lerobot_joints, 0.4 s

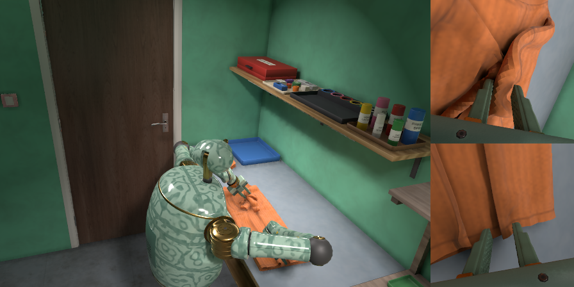R joints 107 33 -121 129 -160 86 -7, 464 -131 32, 49 0 -87, 87 1 49, 29. L joints 79 85 -93 127 45 -55 -7, 492 381 49, 67 2 -74, 74 0 67, 26. Torso joints 250. Base. Camera -287 -1055 1107, 33 85 -42, 94 -34 5
{"right_j1.pos": 107.2, "right_j2.pos": 33.4, "right_j3.pos": -121.0, "right_j4.pos": 128.8, "right_j5.pos": -160.2, "right_j6.pos": 85.6, "right_j7.pos": -6.6, "right_grip.pos": 26, "left_j1.pos": 78.9, "left_j2.pos": 85.1, "left_j3.pos": -93.2, "left_j4.pos": 127.4, "left_j5.pos": 45.3, "left_j6.pos": -55.5, "left_j7.pos": -7.0, "left_grip.pos": 24, "t1.pos": 250.4, "forward.pos": 0.0, "left.pos": 0.0, "turn_left.pos": 0.0}

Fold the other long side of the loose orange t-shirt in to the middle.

{"right_j1.pos": 109.0, "right_j2.pos": 34.2, "right_j3.pos": -118.9, "right_j4.pos": 128.3, "right_j5.pos": -152.8, "right_j6.pos": 84.7, "right_j7.pos": -10.3, "right_grip.pos": 26, "left_j1.pos": 81.2, "left_j2.pos": 85.8, "left_j3.pos": -91.6, "left_j4.pos": 128.1, "left_j5.pos": 54.4, "left_j6.pos": -58.8, "left_j7.pos": -11.5, "left_grip.pos": 28, "t1.pos": 250.4, "forward.pos": -0.1, "left.pos": -0.2, "turn_left.pos": 0.0}
